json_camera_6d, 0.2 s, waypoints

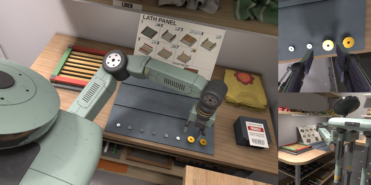R 218 156 908, -9 62 78, 93 32 -16, 43. Base. Camera 1682, 8 -63 -77
{"arm": {"position": [0.218, 0.156, 0.908], "rotation": [0.347, -0.712, 0.610, 0.934, 0.322, -0.156], "gripper": 0.043}, "base": [0.000, 0.000, 0.000]}

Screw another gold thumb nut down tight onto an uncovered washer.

{"arm": {"position": [0.223, 0.169, 0.911], "rotation": [0.298, -0.727, 0.619, 0.951, 0.280, -0.129], "gripper": 0.043}, "base": [0.000, 0.000, 0.000]}
